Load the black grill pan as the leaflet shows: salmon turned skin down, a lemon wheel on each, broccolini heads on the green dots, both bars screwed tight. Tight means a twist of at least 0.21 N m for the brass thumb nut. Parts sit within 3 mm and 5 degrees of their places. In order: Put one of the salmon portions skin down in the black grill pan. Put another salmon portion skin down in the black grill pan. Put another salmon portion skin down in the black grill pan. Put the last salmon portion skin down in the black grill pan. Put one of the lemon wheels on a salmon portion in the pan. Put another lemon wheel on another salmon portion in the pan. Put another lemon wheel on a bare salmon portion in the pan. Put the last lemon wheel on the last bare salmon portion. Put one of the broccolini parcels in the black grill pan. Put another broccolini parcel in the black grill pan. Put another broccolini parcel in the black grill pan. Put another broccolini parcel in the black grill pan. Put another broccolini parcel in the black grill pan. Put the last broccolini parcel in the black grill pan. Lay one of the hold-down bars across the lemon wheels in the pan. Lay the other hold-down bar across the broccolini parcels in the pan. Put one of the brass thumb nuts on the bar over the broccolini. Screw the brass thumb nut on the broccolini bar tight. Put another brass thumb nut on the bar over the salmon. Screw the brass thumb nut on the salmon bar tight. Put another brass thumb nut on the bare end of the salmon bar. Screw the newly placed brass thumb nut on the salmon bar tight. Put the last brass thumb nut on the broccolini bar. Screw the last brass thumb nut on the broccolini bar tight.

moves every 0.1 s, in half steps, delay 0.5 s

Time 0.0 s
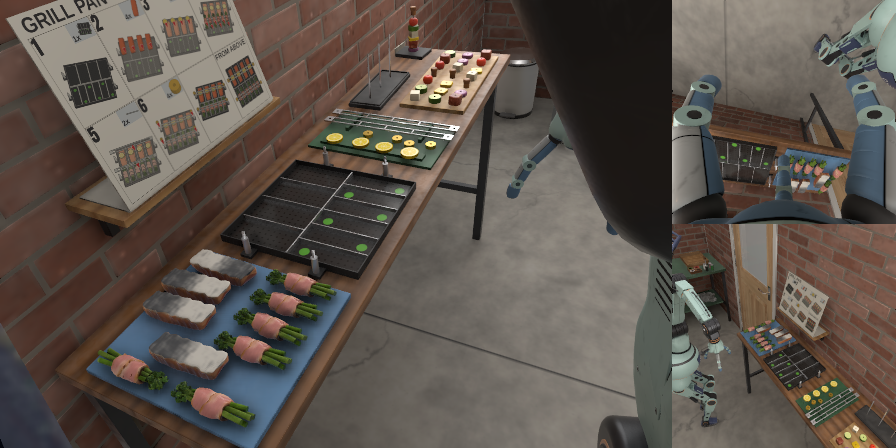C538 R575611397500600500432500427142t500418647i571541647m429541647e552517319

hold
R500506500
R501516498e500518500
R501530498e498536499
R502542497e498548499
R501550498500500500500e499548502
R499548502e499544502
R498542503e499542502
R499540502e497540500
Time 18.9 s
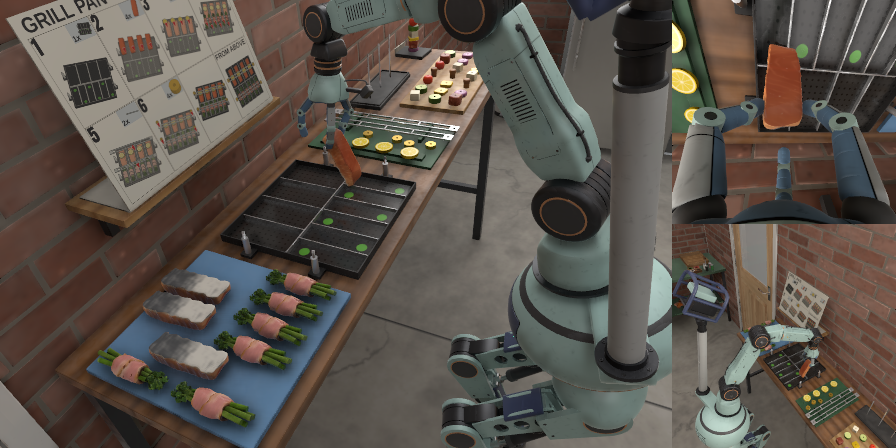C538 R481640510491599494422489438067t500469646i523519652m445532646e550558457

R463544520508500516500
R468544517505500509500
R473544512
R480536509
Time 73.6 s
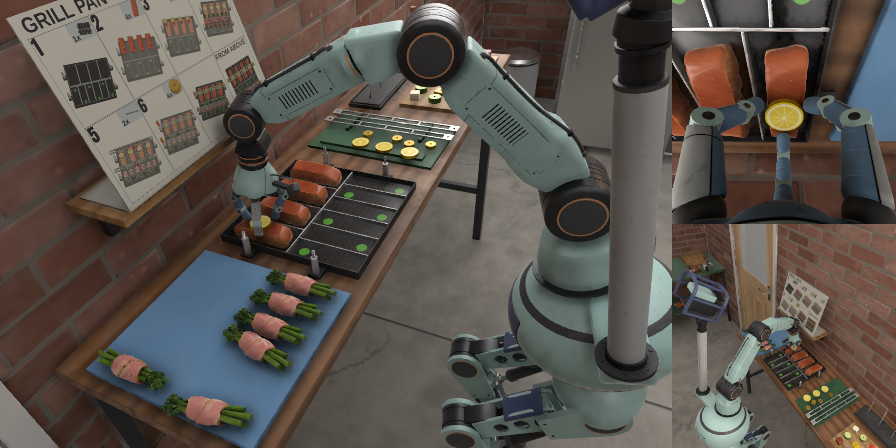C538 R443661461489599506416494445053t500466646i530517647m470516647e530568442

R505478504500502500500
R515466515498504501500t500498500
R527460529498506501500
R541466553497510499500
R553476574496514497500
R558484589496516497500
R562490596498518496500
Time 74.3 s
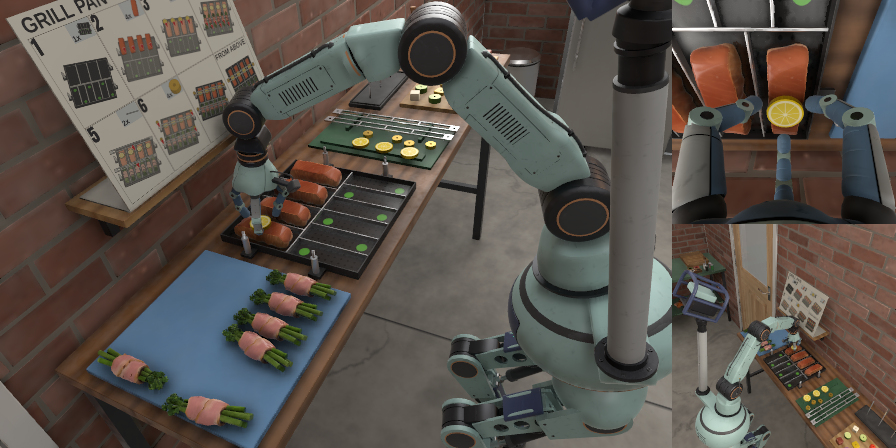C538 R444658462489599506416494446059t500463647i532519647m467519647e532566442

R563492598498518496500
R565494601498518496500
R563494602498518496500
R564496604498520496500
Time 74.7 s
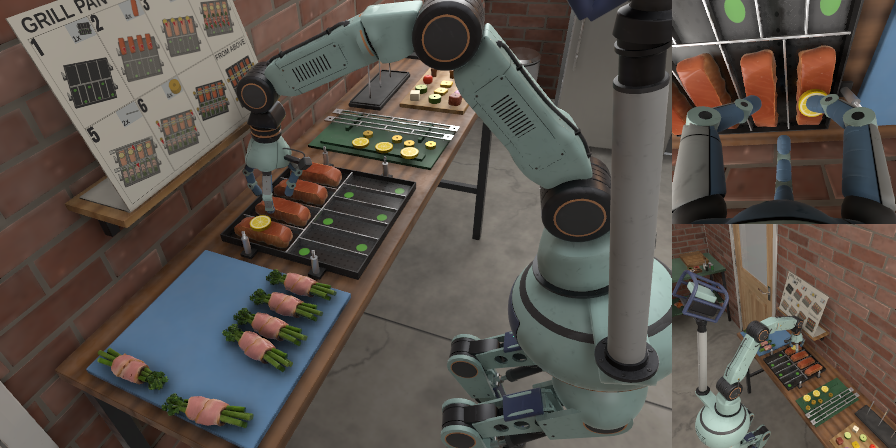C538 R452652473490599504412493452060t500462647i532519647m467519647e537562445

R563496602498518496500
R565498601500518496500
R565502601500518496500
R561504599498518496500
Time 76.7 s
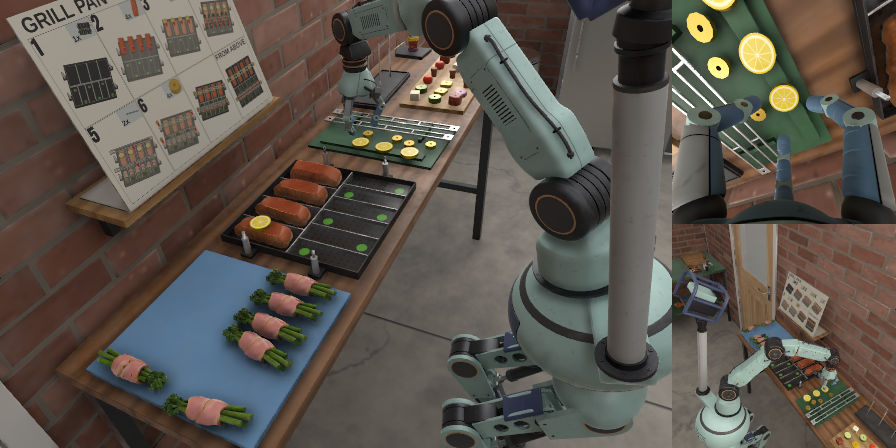C538 R500654548500600500400500498060t500462647i532519647m467519647e547571478

R501514502
hold
R500500500
hold
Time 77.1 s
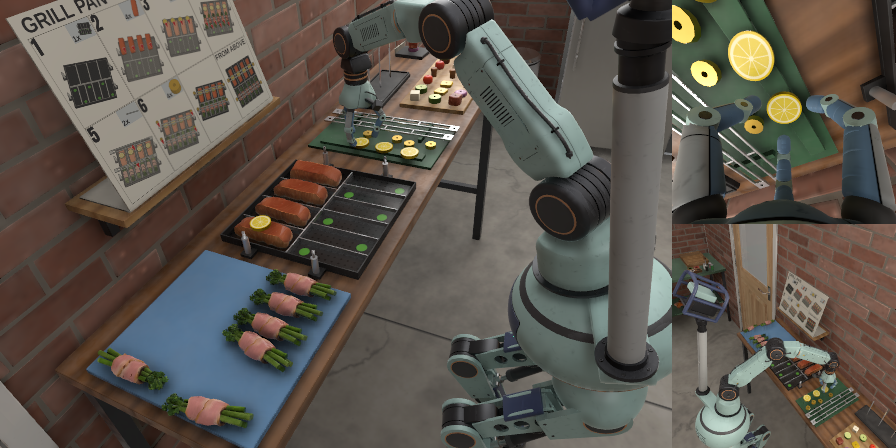C538 R500664548500600500400500498060t500462647i532519647m467519647e546573479

Rt500506500i494497500m506497500
Rt500501500i498498500m502499500
Rt500505499i493496498m507496498
Rt500505500i495497500m505497500
Rt500504500
Rt500504501i497498501m503498501
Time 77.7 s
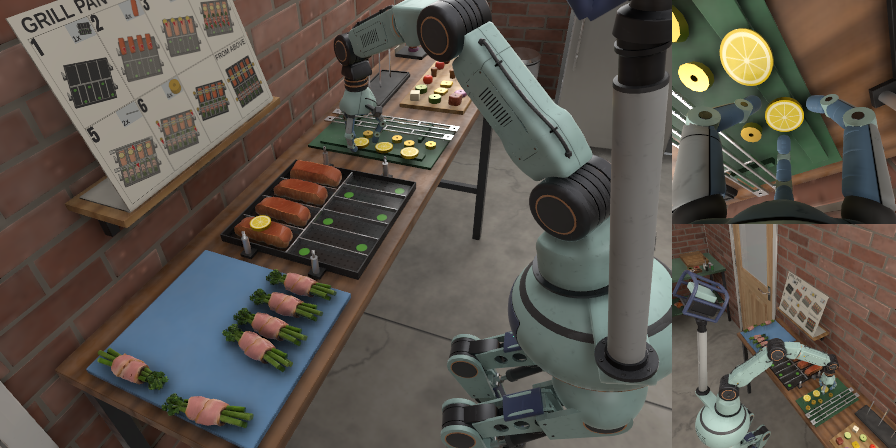C538 R500666549500600500400500498060t500462647i532519647m467519647e545574480

Rt500501500i499499500m501500500
Rt500504499i495497498m505497498
Rt500505498i493496497m507496497
hold
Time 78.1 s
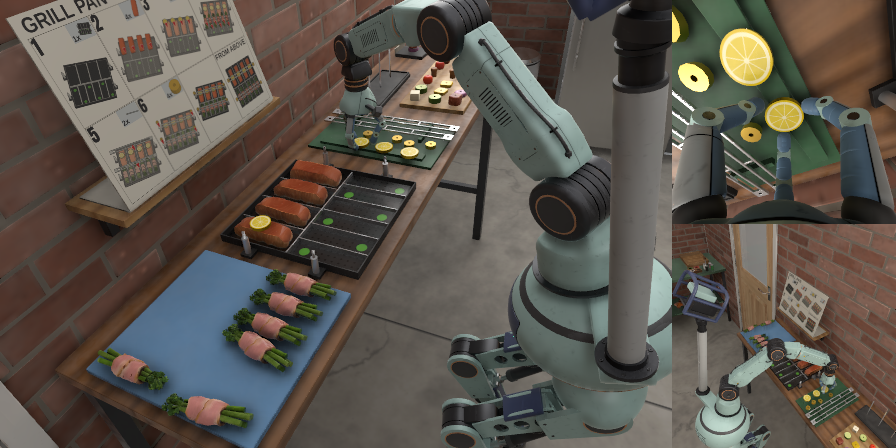C538 R500666548500600500400500498047t500468646i526515646m473516646e545574480

Rt500506498i492496497m507496497
Rm507496498
R500498500
R500488500
R498474496
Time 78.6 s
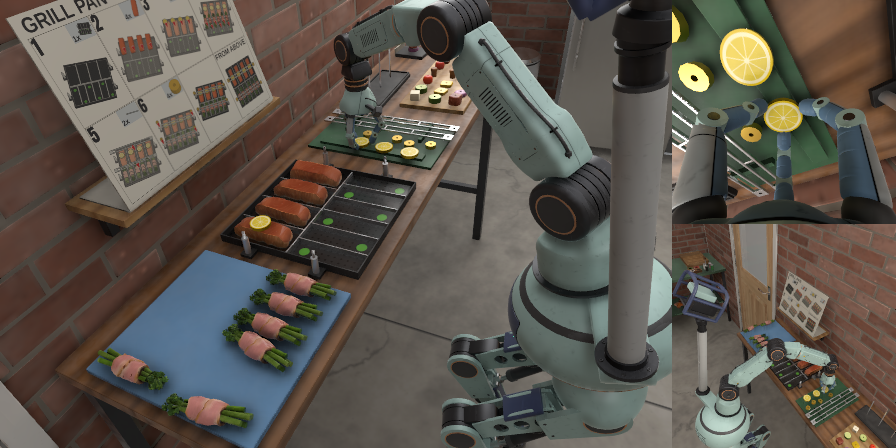C538 R500666549500600500400500498042t500470646i524514646m475515646e545574480

R489460483500496500500
R477452465501492502500
R460448437502486504500
R446452415505482504500
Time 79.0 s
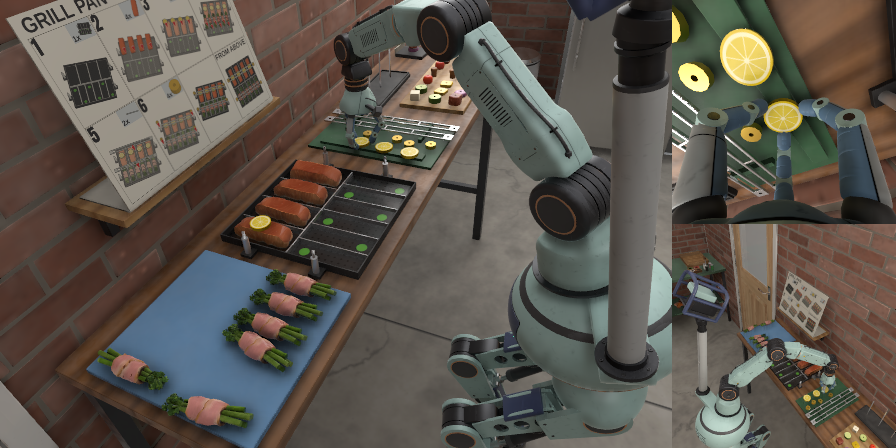C538 R500665549500600500400500498042t500471646i524514646m475515646e546573480

R437460402505480504500
R431470396503476505500
R429484395502476504500
R427496396502476504500
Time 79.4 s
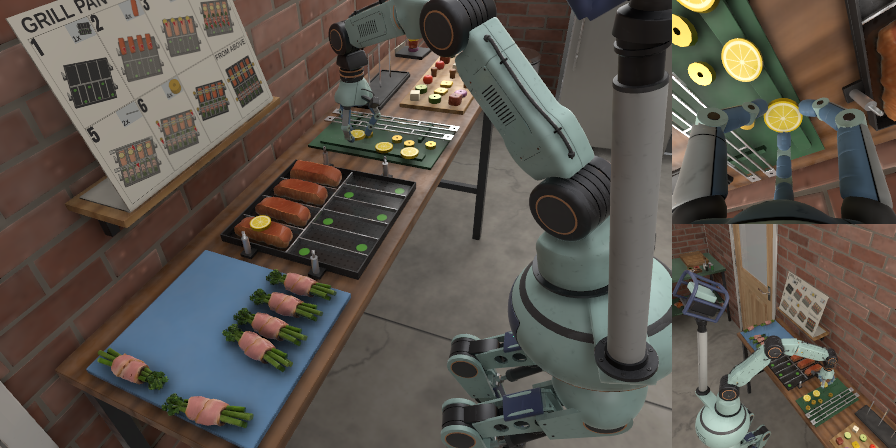C538 R497657543499600501400499494042t500471646i524514646m475515646e546570476

R427506396501476502500
R426510394501476502500i493495498m507495498
R427514396502476504500
R431516400502476504500
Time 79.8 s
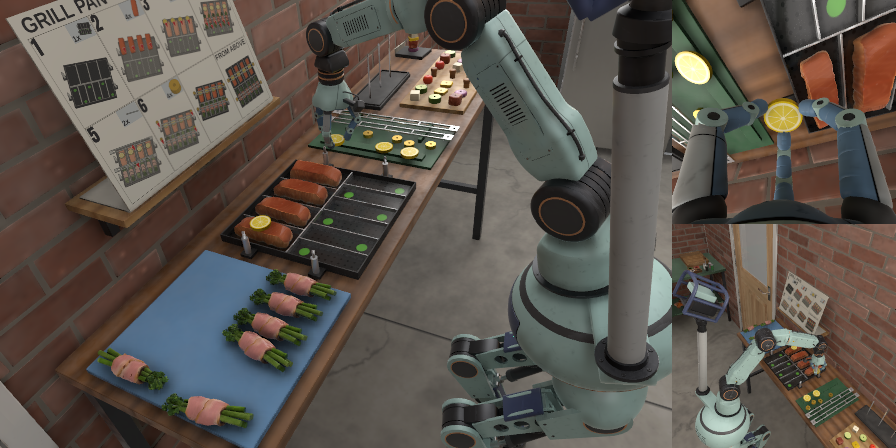C538 R481649519495600504403496475042t500471646i524514646m475515646e546562460

R440518412502480504500
R451520429501484502500
R464518453499488503500
R477512474498494501500
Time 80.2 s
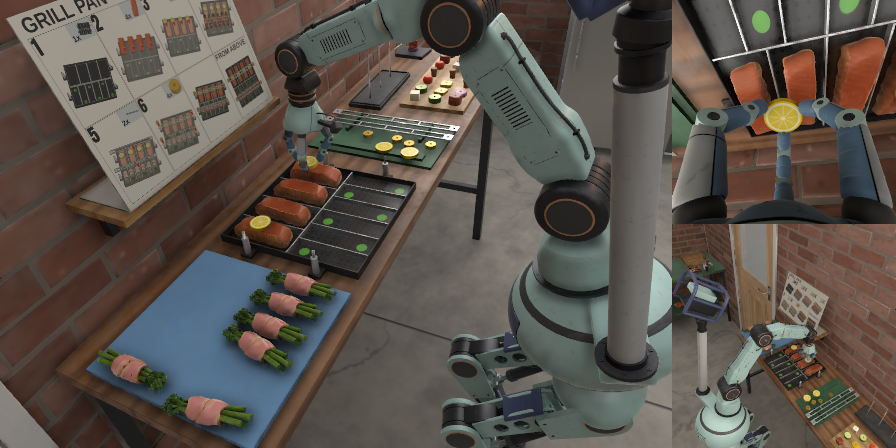C538 R465651496493600505409496458042t500470646i524514647m475514647e541562452

R490506489
hold
hold
hold
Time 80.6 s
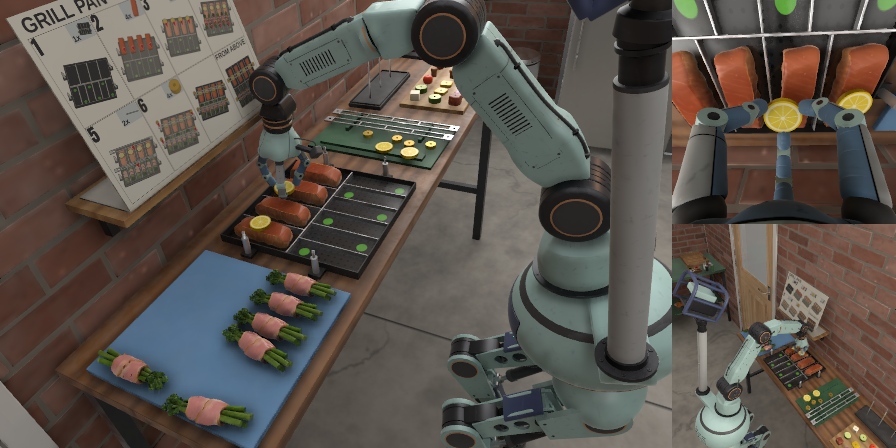C538 R453655480491599505416495447042t500470646i524514647m475514647e536564448

hold
R500512500
R501522497
R501524497
R500520500
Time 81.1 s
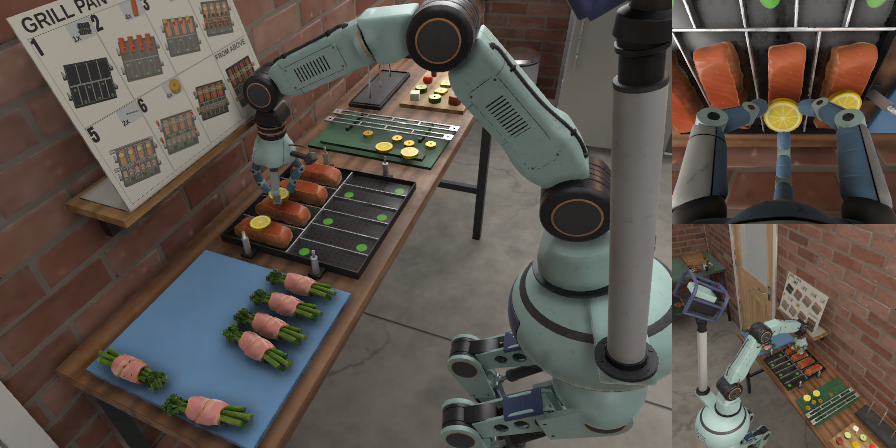C538 R452656479491599505416495446042t500470646i524514647m475514647e535565448

R500512500
hold
hold
Rt500503499i497497499m504498499
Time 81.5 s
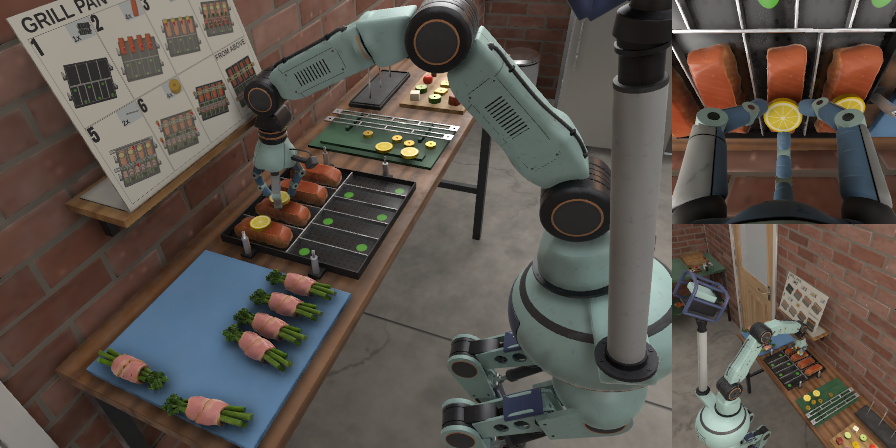C538 R452659479491599505416495446042t500470646i524514647m475514647e535565448

Rt500501500i500500501m501500500
Rt500498500i502501500m498501500
Rt500496500i504502500m496502500
Rt500494500i507504499m495503499
Rt500496500i505503500
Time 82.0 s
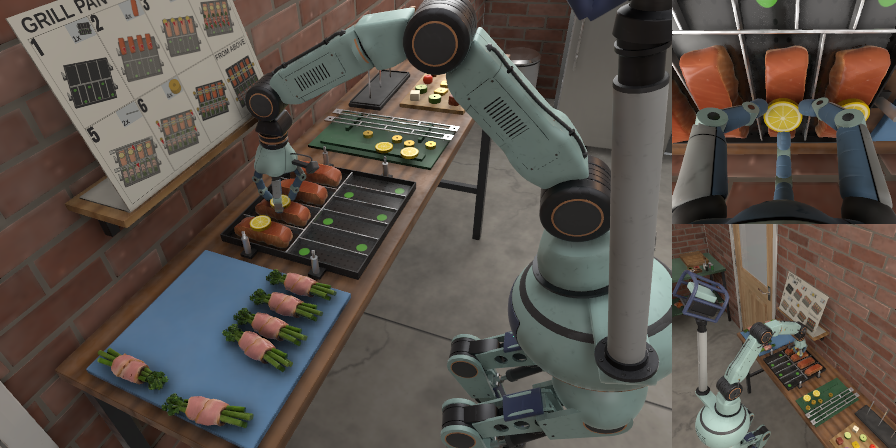C538 R452661479491599505416495446042t500470646i524514647m474514647e534566448

Rm498501500
hold
hold
hold
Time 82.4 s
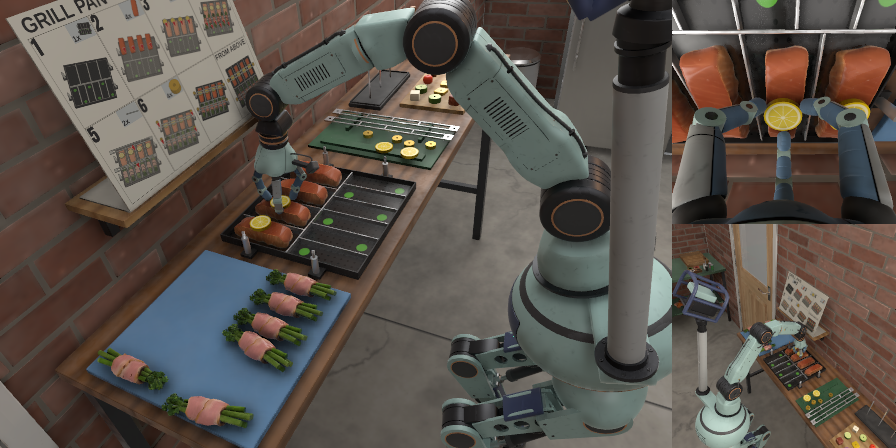C538 R452661479491599505416495446050t500466646i528516647m471517647e534566448

R501488502t500498500i502501500m498501500
R506476503
R524466515500504500500
R543462529498508501500
R562470553497514499500
R577482572496520497500
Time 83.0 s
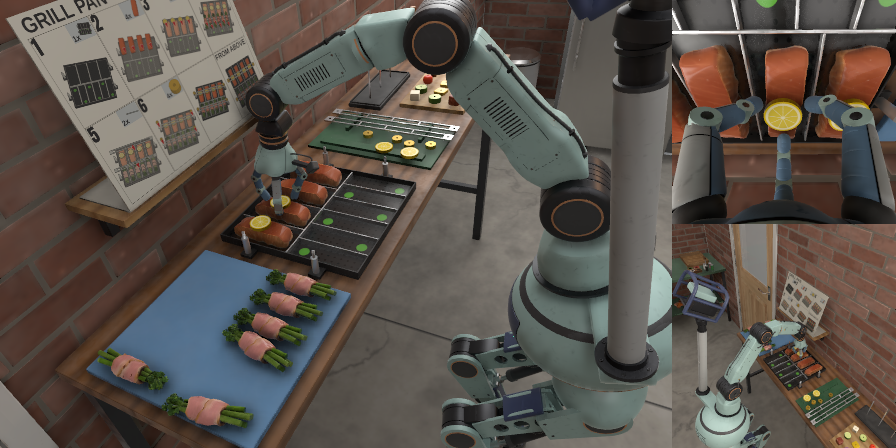C538 R452661479491599505416495446055t500464646i531518647m469518647e534566448

R588490585495522496500
R591494590495522496500
R593498594497524495500
R593498594497524495500
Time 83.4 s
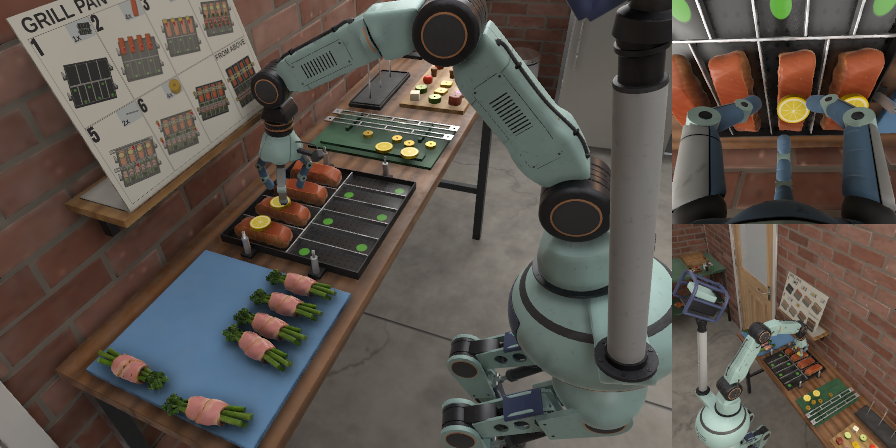C538 R457654482490599505414494449059t500462646i532519647m467519647e539562448

R593500594497524495500
R589500591499524494500
R590502593499524494500
R589502591499522494500
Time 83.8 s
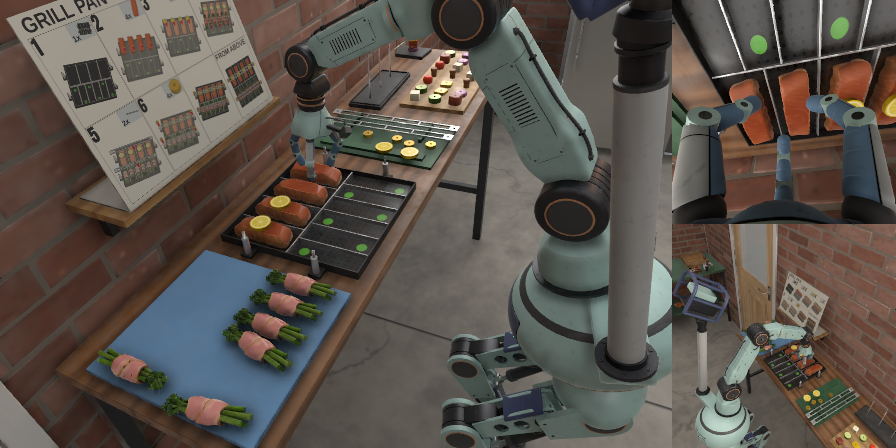C538 R475651499493600503407494463059t500462646i532519647m467519647e547558452

R578506579500520496500
R563510564500516496500
R543512543500512496500
R525510525
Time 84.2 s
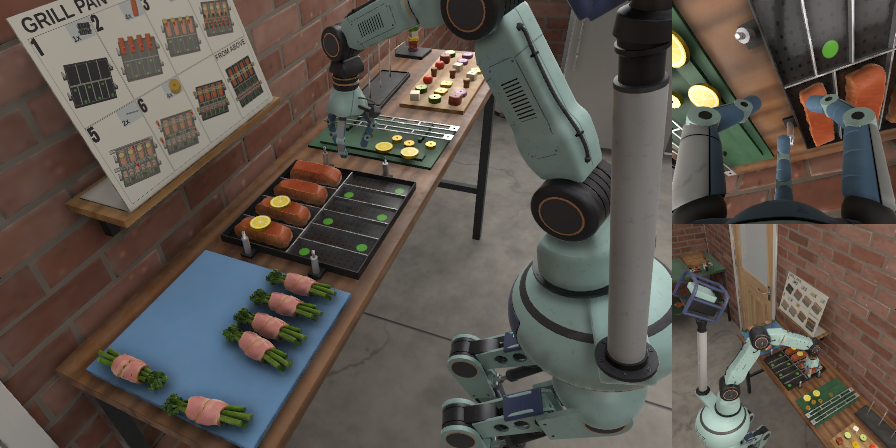C538 R498651522497600501402497483059t500462646i532519647m467519647e553558460

R510504511502502499500
R502502504
hold
hold
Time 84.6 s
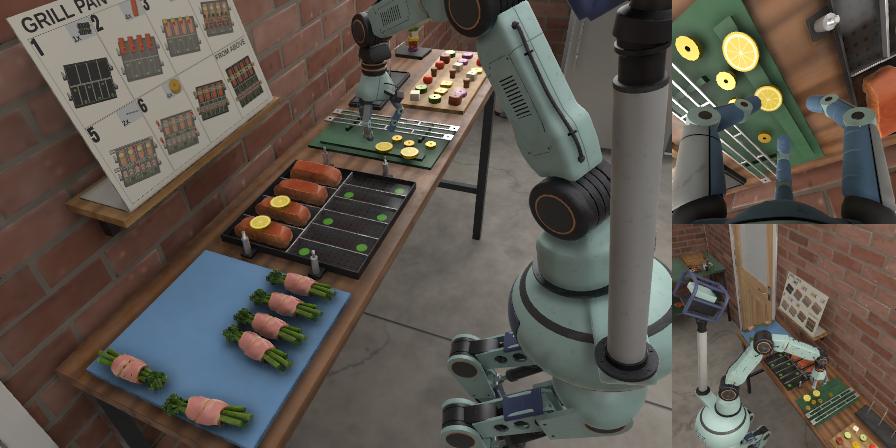C538 R514653538500600500400500496059t500462646i532519647m467519647e555560468

R500514500
R501528502
R501542502
R500550500
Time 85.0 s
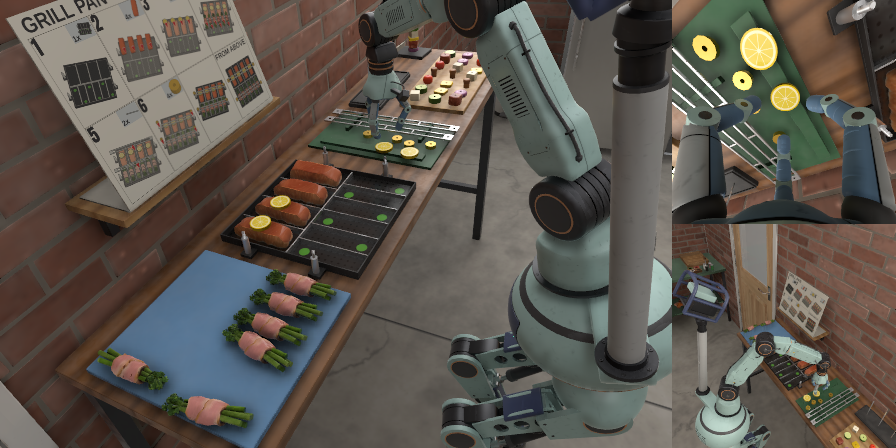C538 R516654540500600500400500498059t500462646i532519647m467519647e555560469

R500546500
R500532500
R502516499
hold
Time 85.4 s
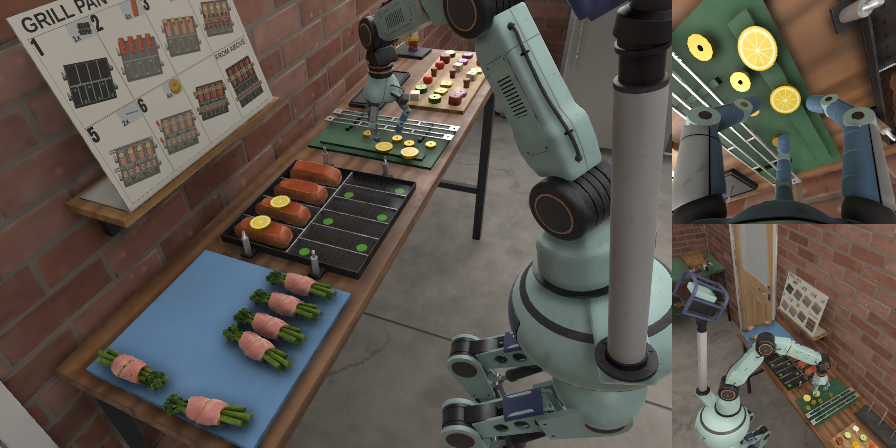C538 R516657540500600500400500498059t500462646i532519647m467519647e555561469

hold
hold
Rt500506500i494497500m505497500
Rt500501500i498499499m502499499
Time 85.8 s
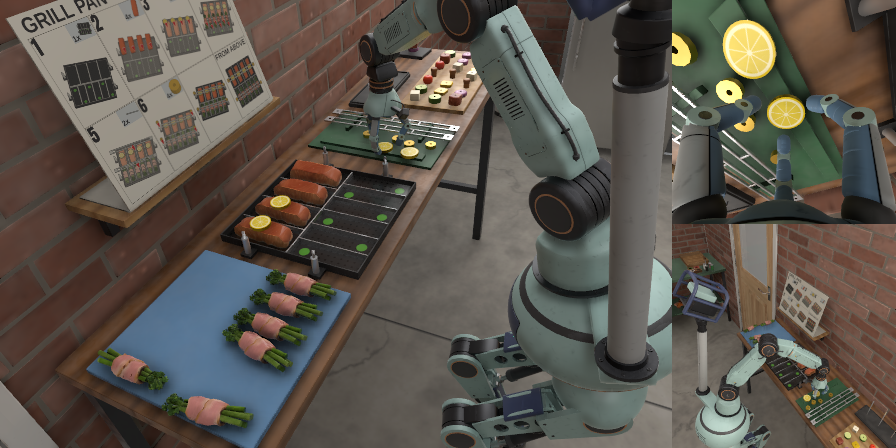C538 R516666540500600500400500498059t500462646i532519647m467519647e553563472

Rt500505499i493496498m507496498
Rt500505500i495497500m504498500
Rt500504501i497498501
Rt500504501i497498501m502499501
Rt500505500i497498500m504498500
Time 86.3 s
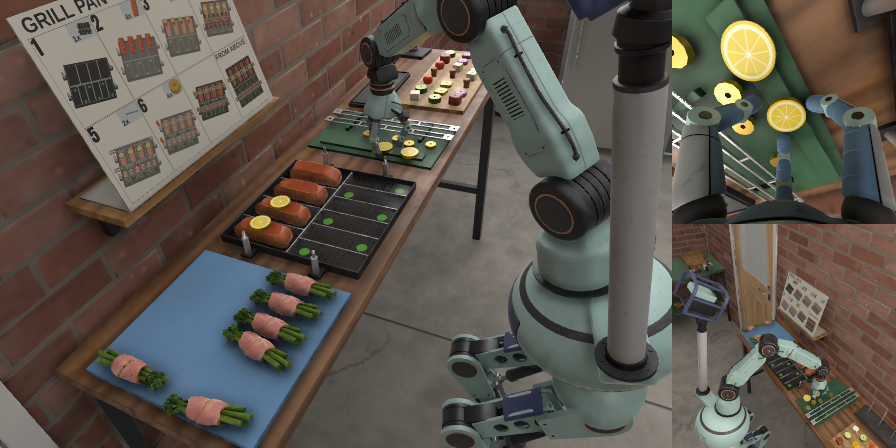C538 R516666540500600500400500498054t500465646i530517647m469518647e553563472

Rt500501499i499499499m501499500
Rt500504499i495497498m504498499
Rt500506498i491495497m507496498
Ri492496497m507496497
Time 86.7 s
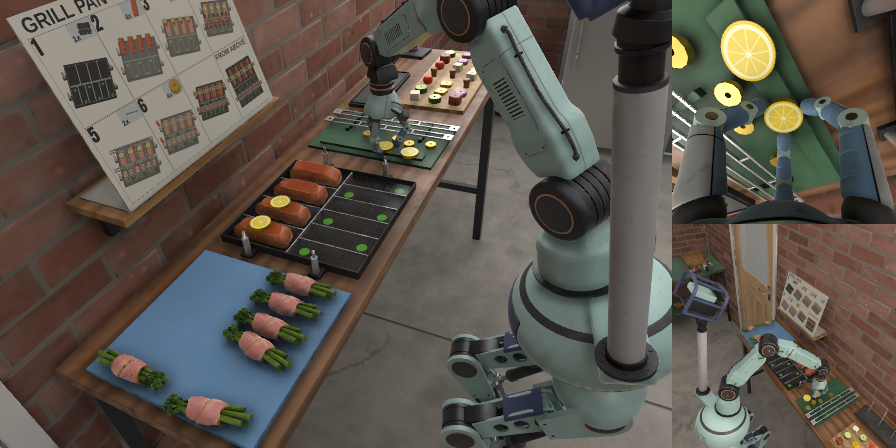C538 R516666540500600500400500498045t500470647i526515647m473515647e553563472

hold
hold
hold
R500498500i493496498
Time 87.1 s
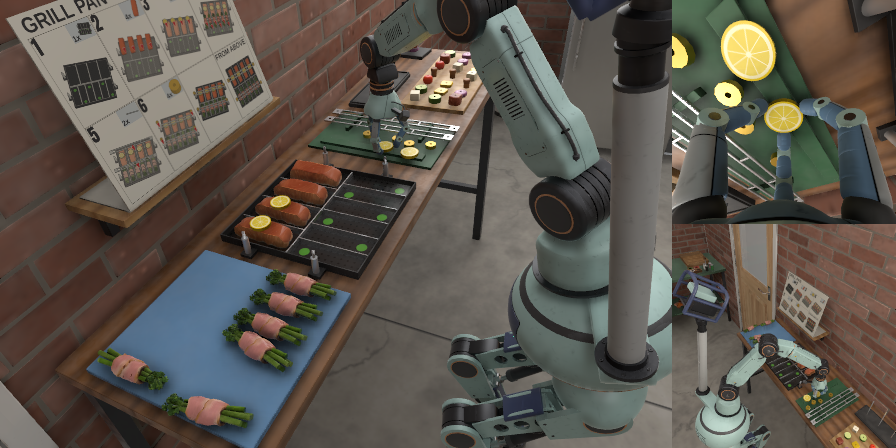C538 R516666540500600500400500498042t500471647i524514647m474515647e553563472

R500488500
R496476497
R486466487500496500500
R470460473501490502500
R447464451502484504500
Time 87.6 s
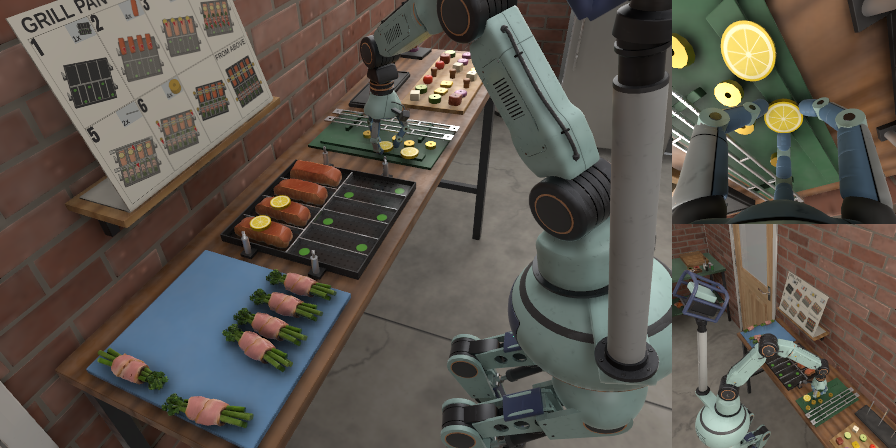C538 R516666540500600500400500498042t500471647i524514646m474515646e553563472

R428470432503478505500
R415478421503474505500
R409482417503472505500
R402488418503470505500
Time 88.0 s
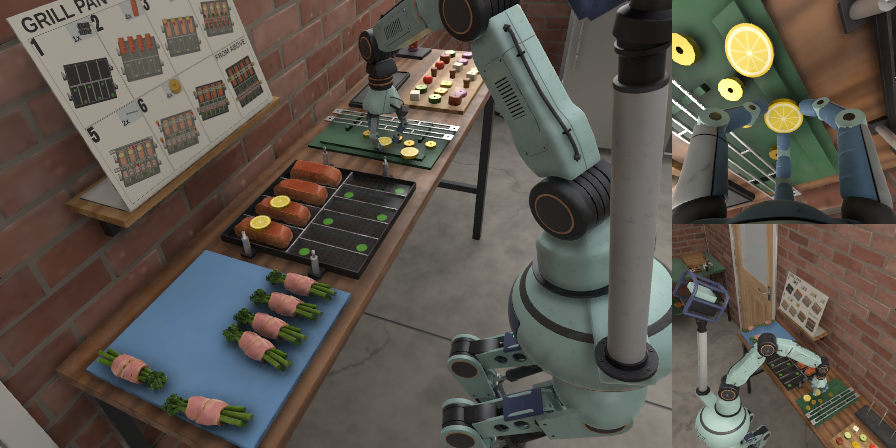C538 R515662539500600501400500497042t500471647i524514647m474515646e554562470

R400492422503470505500
R400496426503472505500
R403500432503472505500
R415506441503476505500
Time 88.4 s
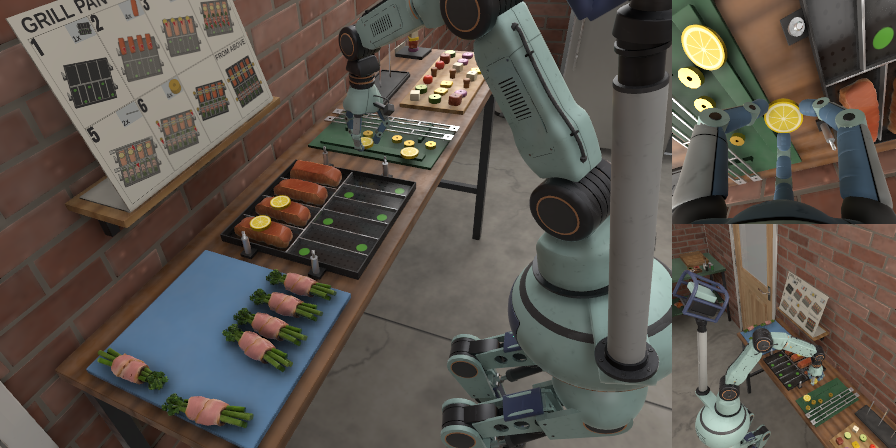C538 R500655526497600503402497482042t500471647i524514647m474515646e552558461

R432512452503480505500
R454514468502486504500
R473512483501492502500
R487506493
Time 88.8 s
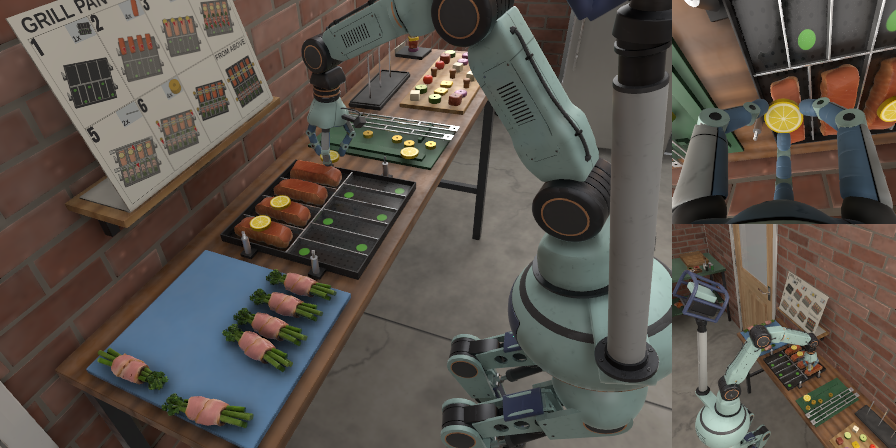C538 R479653509493600505408495461042t500471647i524514647m474515646e547559456

hold
hold
hold
R500512500
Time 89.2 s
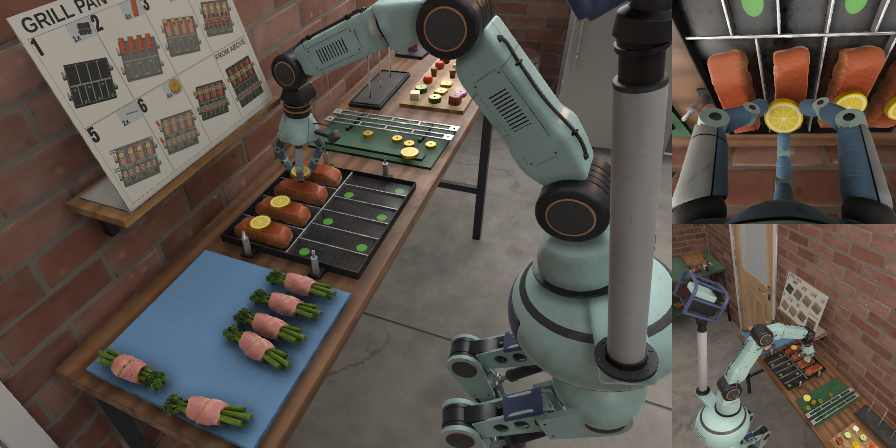C538 R463655498490599506415494447042t500471647i524514647m474515646e540563454

R502522499499500498500
R502524499
R500520500499500498500
R500512500
